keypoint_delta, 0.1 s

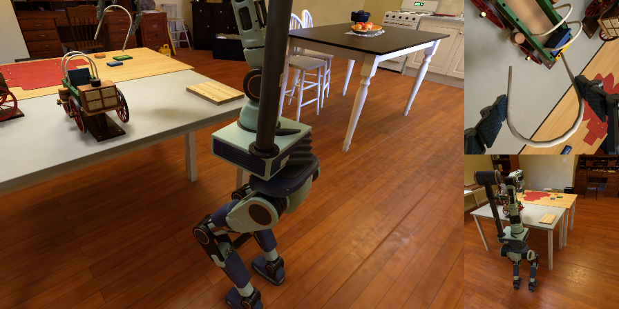R -417 159 1116, -46 88 7, -87 -44 -19, 102. Base. Camera 1320, 2 54 84, 100 -3 0

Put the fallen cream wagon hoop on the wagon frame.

R466501449496488530516512505 B500500500
